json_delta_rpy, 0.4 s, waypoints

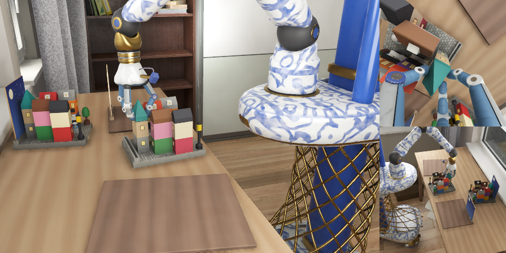R 523 -67 132, -1 3 -100, 99 10 -1, 30, tips 0 -37 147, 14 8 147, -14 8 146. Base. Camera 617 835 447, -26 -89 -37, -96 28 -1

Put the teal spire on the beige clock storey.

{"arm": {"position": {"x": -0.1, "y": 0.2, "z": -4.2}, "grip": 0.37, "thumb": {"thumb_x": 0.0, "thumb_y": -15.0, "thumb_z": -1.0}, "index": {"index_x": 7.9, "index_y": 4.9, "index_z": -2.1}, "middle": {"middle_x": -8.7, "middle_y": 4.9, "middle_z": -1.3}}, "base": {"forward": 0.2, "left": 0.0, "turn_left": 0.0}}
